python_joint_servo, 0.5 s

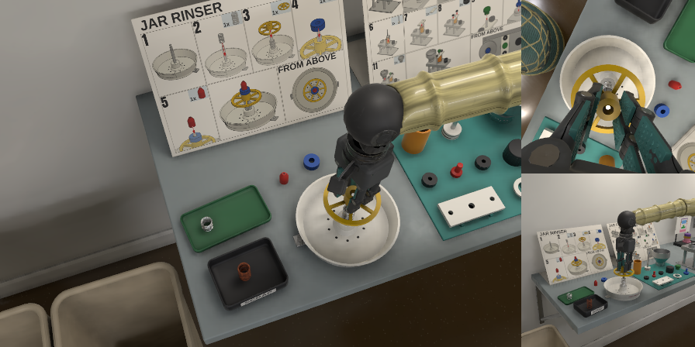R joints 124 27 71 100 -61 -83 -22, 700 0 141, 1 0 -100, 100 -3 1, 27. Torso joints 431. Camera 416 369 975, 43 -27 -86, -58 -82 -3
arm.servo_j([2.159, 0.468, 1.236, 1.747, -1.073, -1.441, -0.383])
arm.gripper.move(0.027)
torso.move(0.431)

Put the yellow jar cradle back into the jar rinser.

arm.servo_j([2.129, 0.470, 1.210, 1.778, -1.108, -1.392, -0.364])
arm.gripper.move(0.000)
